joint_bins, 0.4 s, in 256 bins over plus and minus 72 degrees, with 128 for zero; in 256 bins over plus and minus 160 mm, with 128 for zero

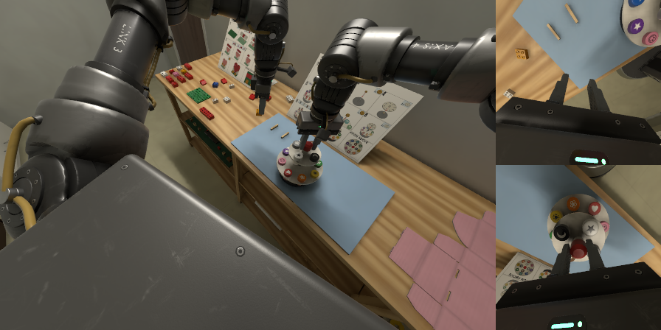R joints 109 -12 -109 74 -72 25 146, 518 63 181, 0 0 -100, -52 86 0, 29. L joints 117 26 -128 85 -66 26 -101, 595 281 193, 1 0 -100, -93 -38 -1, 37. Torso joints 673. Camera 109 38 597, 47 30 -83, 54 -84 0

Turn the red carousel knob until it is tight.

127 128 130 127 126 127 137 41 128 128 128 128 128 128 128 86 128
